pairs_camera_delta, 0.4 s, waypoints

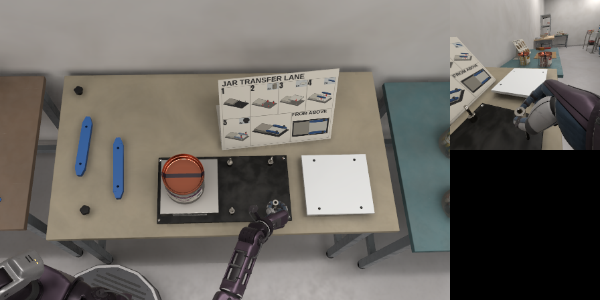R 173 182 1556, -2 -42 91, 100 -1 2, 8, tips 14 24 104, 14 51 105, 6 37 53, -9 36 47, -18 35 43. Base. Camera 1608, 3 -38 -93

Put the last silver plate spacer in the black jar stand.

position x=+5 y=+4 z=+1 rotation rx=-0.7 ry=+0.3 rz=+1.2 grip=-8 thumb thumb_x=+1 thumb_y=+14 thumb_z=-4 index index_x=+2 index_y=-14 index_z=-5 middle middle_x=+0 middle_y=+0 middle_z=+0 ring ring_x=+0 ring_y=+0 ring_z=+0 little little_x=+0 little_y=-1 little_z=+1
